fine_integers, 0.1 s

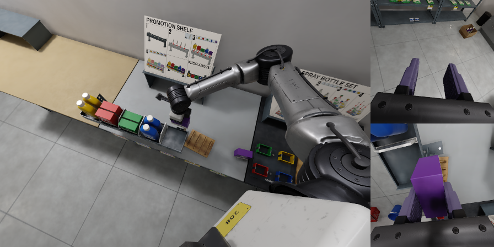R 433 -199 1160, 1 -1 -100, 48 -88 1, 38. L 130 758 1282, 5 89 -46, 99 1 13, 44. Base. Head -40 69. Camera 203 -36 1800, 28 -23 -93, -65 -76 0
43251,-19883,115976,30367,7747,125,3833,13001,75780,128234,-15163,-16488,-10549,4426,0,0,0,-7012,12000

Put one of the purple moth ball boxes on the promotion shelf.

42237,-15917,114086,30374,7862,87,0,12983,75790,128234,-15168,-16489,-10550,4426,1,0,2,-6997,12000
